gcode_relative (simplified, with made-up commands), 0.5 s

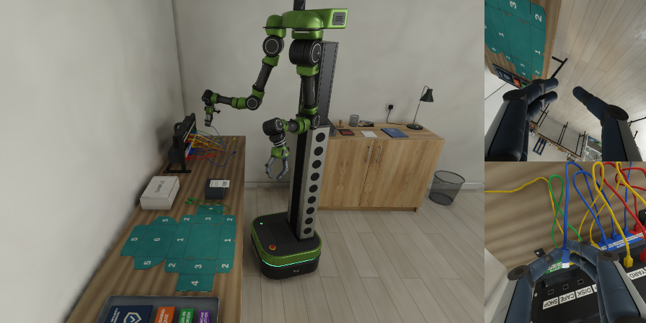R 482 -508 1006, 15 5 -99, 49 87 12, 6, tips 0 -12 144, 12 10 147, -12 12 147. L 282 427 1050, 33 34 -88, -94 6 -33, 22, tips 0 20 146, 12 -19 147, -12 -19 147. Base. Camera 691 1462 1706, -21 -86 -46, -97 24 -1

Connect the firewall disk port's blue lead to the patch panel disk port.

T1 G91 G1 X39.7 Y-9.0 Z-20.5 A-3.6 B3.6 C11.9 S0.0
T2 G91 G1 X0.0 Y0.0 Z0.0 A0.0 B0.0 C0.0 S21.8
